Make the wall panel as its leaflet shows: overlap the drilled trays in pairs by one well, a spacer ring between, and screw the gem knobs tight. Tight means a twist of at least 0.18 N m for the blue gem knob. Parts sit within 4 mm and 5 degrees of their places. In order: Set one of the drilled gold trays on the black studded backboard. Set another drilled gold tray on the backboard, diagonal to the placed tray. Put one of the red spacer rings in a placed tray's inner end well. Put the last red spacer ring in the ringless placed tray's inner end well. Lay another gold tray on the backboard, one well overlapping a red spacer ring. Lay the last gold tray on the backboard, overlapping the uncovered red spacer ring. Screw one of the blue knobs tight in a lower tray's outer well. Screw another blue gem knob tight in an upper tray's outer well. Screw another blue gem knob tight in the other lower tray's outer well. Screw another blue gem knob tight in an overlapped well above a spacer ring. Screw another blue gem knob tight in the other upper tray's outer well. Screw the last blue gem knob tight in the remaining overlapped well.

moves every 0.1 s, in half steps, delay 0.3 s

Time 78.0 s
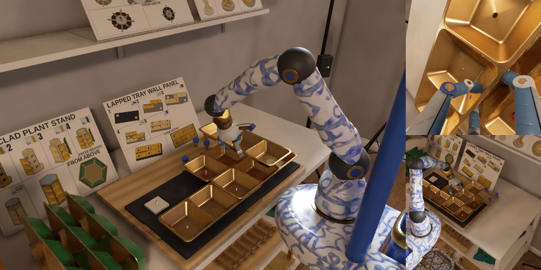C530 R533668522538585536439553441041t500509635i532521647m467521647e557566454

B500536500
B500532500
B500528500
B500524500
B500520500
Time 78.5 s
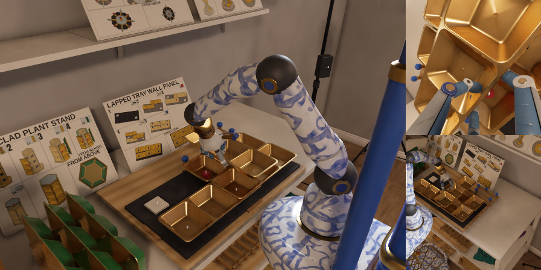C530 R517668506538585536439553441041t500508635i532520647m467521647e541566439

B500516500
B500511500
B500506500
hold
hold
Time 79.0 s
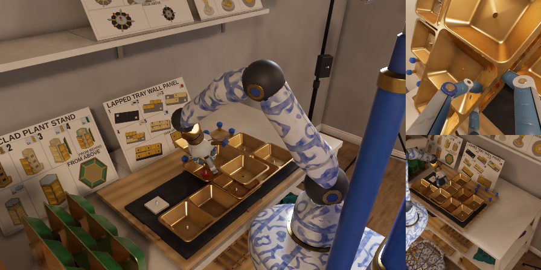C530 R508668498538585536439553441041t500509635i532521647m467521647e533566430

R491500500500510500500
R480498500500522500500
R467500500500538500500
R458500500500550500500
R452500499500556500500
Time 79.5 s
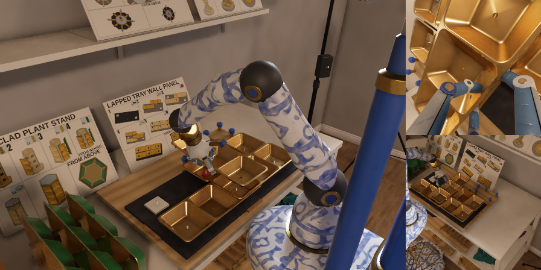C530 R507668497539585535437552443041t500509635i532521647m467521647e531567429

R449500500500558500500
R451500501500560500500
R453502500500560500500
R456500499500560500500
R456500499498560499500
